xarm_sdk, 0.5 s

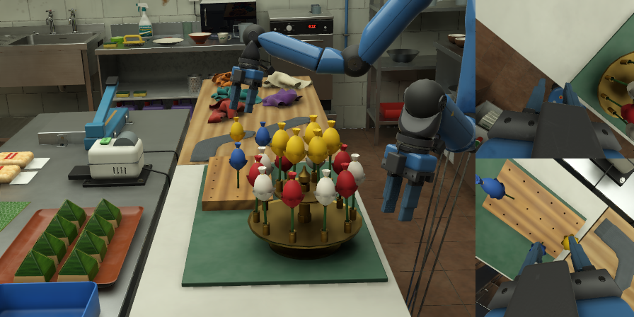R 650 -281 227, 22 21 -95, 73 -68 2, 54. L 333 502 218, 21 12 -97, 50 -87 0, 38. Base. Camera 605 1625 738, 3 -94 -34, -100 -2 -4
right.set_servo_cartesian([650.0, -281.0, 227.3, 178.7, -17.6, 47.7])
right.set_gripper_position(491)
left.set_servo_cartesian([333.1, 501.9, 217.9, 179.9, -14.2, 29.9])
left.set_gripper_position(339)
base.move(0.0, 0.0, 0.0)

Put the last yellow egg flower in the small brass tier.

right.set_servo_cartesian([666.8, -323.5, 200.6, 180.0, -15.1, 40.5])
left.set_servo_cartesian([333.2, 502.1, 217.8, 179.9, -14.1, 29.9])
base.move(0.1, 0.1, 0.0)
